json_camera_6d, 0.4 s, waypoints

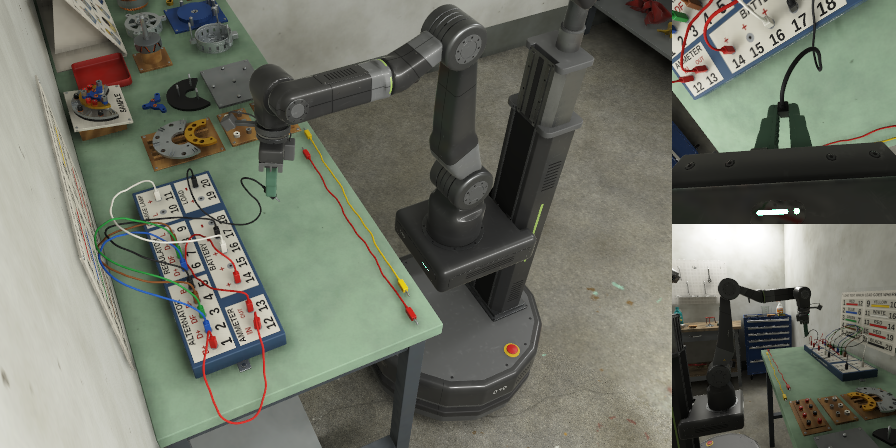R -134 -74 1372, -8 80 59, -3 -59 80, 11. Base. Camera 1146, -1 -67 -74
{"arm": {"position": [-0.134, -0.074, 1.372], "rotation": [-0.997, -0.048, -0.067, -0.026, -0.594, 0.804], "gripper": 0.011}, "base": [0.000, 0.000, 0.000]}

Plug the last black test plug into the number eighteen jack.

{"arm": {"position": [-0.206, -0.109, 1.391], "rotation": [-0.846, -0.192, -0.497, -0.282, -0.629, 0.724], "gripper": 0.000}, "base": [0.000, 0.000, 0.000]}
